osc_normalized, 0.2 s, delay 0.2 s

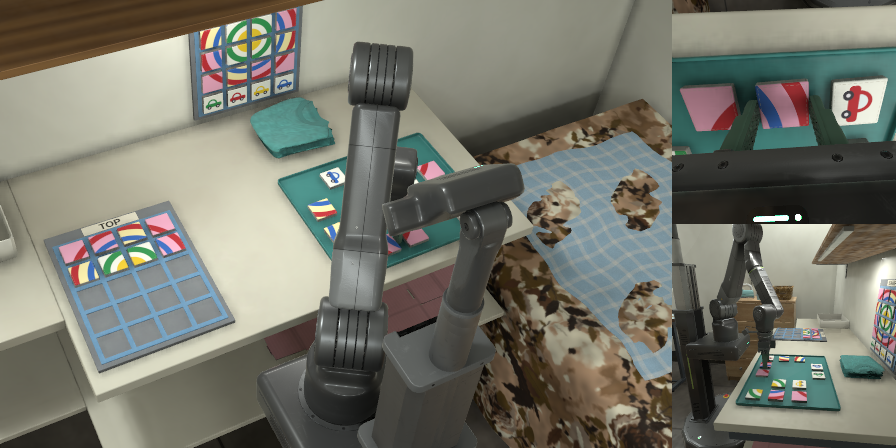R 355 -268 21, 0 0 -100, -5 100 0, 50. Base. Camera -678 526 1473, 57 -37 -74, -47 -88 7

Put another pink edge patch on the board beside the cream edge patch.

[0.009, 0.028, 0.108, 0.000, 0.000, 0.000, 0.15, 0.000, 0.000, 0.000]
